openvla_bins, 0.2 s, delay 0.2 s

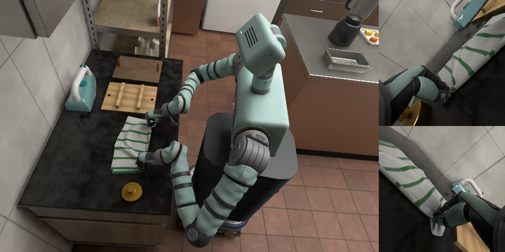R -192 -9 1143, -36 56 75, -93 -25 -25, 0, tips 14 32 105, 19 42 105, 3 37 104. L -203 165 1006, -36 56 75, 93 26 26, 0, tips 13 -31 105, 18 -42 105, 5 -38 105. Base. Camera 935, 12 -60 -79

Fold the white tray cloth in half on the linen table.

128 127 127 128 128 128 1 127 108 134 131 148 134 127 144 132 128 128 128 128 128 128 0 126 147 134 129 109 134 127 111 131 128 128 128
